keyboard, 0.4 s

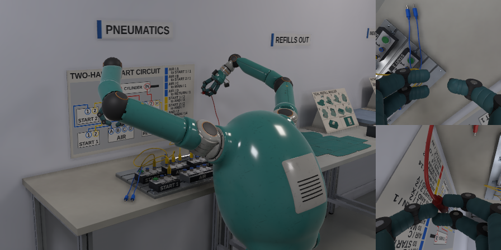R 89 336 2123, -69 72 -8, 37 26 -89, 0, tips 0 -9 130, 12 13 132, -12 -1 127. L -283 387 1557, 1 100 0, -98 1 19, 21, tips 0 20 130, 12 -18 130, -12 -18 131. Base. Camera 1489, 0 24 97, 100 -2 0

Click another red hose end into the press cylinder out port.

R> d43 r81 w17 i11 q4 j3 L> x1
